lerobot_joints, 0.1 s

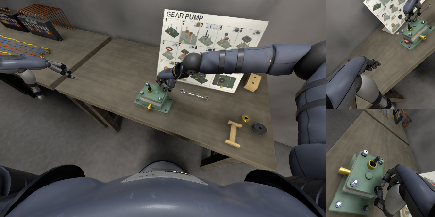R joints 96 30 -109 105 72 -38 31, 520 3 951, 2 2 -100, 58 81 3, 3, tips 18 34 106, 18 58 108, 7 45 62, -10 43 56, -22 41 51. L joints 81 101 -66 121 105 -65 -10, 400 399 1093, 0 0 -100, -87 50 0, 96, tips 15 12 123, 21 -106 124, 4 -106 125, -13 -107 122, -28 -104 102. Torso joints 708. Base. Head 1 58. Camera 119 2 1405, 52 1 -85, 2 -100 0
{"right_j1.pos": 95.9, "right_j2.pos": 30.1, "right_j3.pos": -109.1, "right_j4.pos": 104.5, "right_j5.pos": 71.5, "right_j6.pos": -37.8, "right_j7.pos": 30.6, "right_grip.pos": 3, "right_thumb_x.pos": 17.9, "right_thumb_y.pos": 33.9, "right_thumb_z.pos": 106.1, "right_index_x.pos": 18.4, "right_index_y.pos": 57.9, "right_index_z.pos": 107.7, "right_middle_x.pos": 6.7, "right_middle_y.pos": 45.1, "right_middle_z.pos": 62.4, "right_ring_x.pos": -10.0, "right_ring_y.pos": 43.2, "right_ring_z.pos": 55.9, "right_little_x.pos": -21.8, "right_little_y.pos": 41.4, "right_little_z.pos": 51.1, "left_j1.pos": 80.5, "left_j2.pos": 101.3, "left_j3.pos": -66.5, "left_j4.pos": 120.5, "left_j5.pos": 105.2, "left_j6.pos": -64.6, "left_j7.pos": -10.1, "left_grip.pos": 100, "left_thumb_x.pos": 15.1, "left_thumb_y.pos": 12.0, "left_thumb_z.pos": 123.1, "left_index_x.pos": 21.1, "left_index_y.pos": -105.7, "left_index_z.pos": 124.2, "left_middle_x.pos": 4.0, "left_middle_y.pos": -106.2, "left_middle_z.pos": 125.3, "left_ring_x.pos": -12.5, "left_ring_y.pos": -106.9, "left_ring_z.pos": 121.5, "left_little_x.pos": -28.1, "left_little_y.pos": -104.4, "left_little_z.pos": 102.2, "t1.pos": 708.2, "forward.pos": 0.0, "left.pos": 0.0, "turn_left.pos": 0.0, "pan.pos": 1.3, "tilt.pos": 58.4}

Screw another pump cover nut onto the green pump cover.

{"right_j1.pos": 95.7, "right_j2.pos": 29.9, "right_j3.pos": -109.2, "right_j4.pos": 104.3, "right_j5.pos": 71.5, "right_j6.pos": -37.6, "right_j7.pos": 30.5, "right_grip.pos": 5, "right_thumb_x.pos": 17.9, "right_thumb_y.pos": 31.9, "right_thumb_z.pos": 106.1, "right_index_x.pos": 18.3, "right_index_y.pos": 59.9, "right_index_z.pos": 107.7, "right_middle_x.pos": 6.7, "right_middle_y.pos": 45.1, "right_middle_z.pos": 62.4, "right_ring_x.pos": -10.1, "right_ring_y.pos": 43.5, "right_ring_z.pos": 55.6, "right_little_x.pos": -21.1, "right_little_y.pos": 40.6, "right_little_z.pos": 51.9, "left_j1.pos": 80.5, "left_j2.pos": 101.2, "left_j3.pos": -66.5, "left_j4.pos": 120.4, "left_j5.pos": 105.2, "left_j6.pos": -64.6, "left_j7.pos": -10.0, "left_grip.pos": 100, "left_thumb_x.pos": 15.1, "left_thumb_y.pos": 12.0, "left_thumb_z.pos": 123.1, "left_index_x.pos": 21.1, "left_index_y.pos": -105.7, "left_index_z.pos": 124.2, "left_middle_x.pos": 4.0, "left_middle_y.pos": -106.2, "left_middle_z.pos": 125.3, "left_ring_x.pos": -12.5, "left_ring_y.pos": -106.9, "left_ring_z.pos": 121.5, "left_little_x.pos": -28.1, "left_little_y.pos": -104.4, "left_little_z.pos": 102.2, "t1.pos": 708.2, "forward.pos": 0.1, "left.pos": 0.0, "turn_left.pos": 0.0, "pan.pos": 1.3, "tilt.pos": 58.4}
